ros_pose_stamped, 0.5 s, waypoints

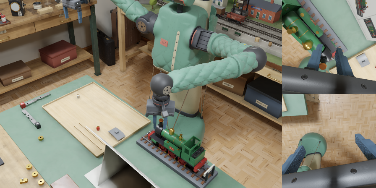R 559 -449 330, 0 0 -100, 0 -100 0, 110. L 896 429 195, 0 1 -100, 52 -85 -1, 29. Base. Camera 1679 924 1047, -64 -49 -60, -61 79 1
right_pose: {position: {x: 0.5586, y: -0.4490, z: 0.3302}, orientation: {x: -1.000, y: 0.000, z: 0.001, w: 0.000}}
right_gripper: {position: 0.1100}
left_pose: {position: {x: 0.8959, y: 0.4287, z: 0.1947}, orientation: {x: -0.962, y: -0.272, z: -0.001, w: 0.005}}
left_gripper: {position: 0.0294}
base: {forward: 0.0000, left: 0.0000, turn_left: 0.000}

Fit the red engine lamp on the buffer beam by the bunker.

right_pose: {position: {x: 0.5586, y: -0.4499, z: 0.3297}, orientation: {x: -1.000, y: 0.000, z: 0.001, w: 0.000}}
left_pose: {position: {x: 0.9123, y: 0.3112, z: 0.1706}, orientation: {x: -1.000, y: 0.022, z: -0.001, w: 0.003}}
base: {forward: 0.0001, left: 0.0000, turn_left: 0.000}
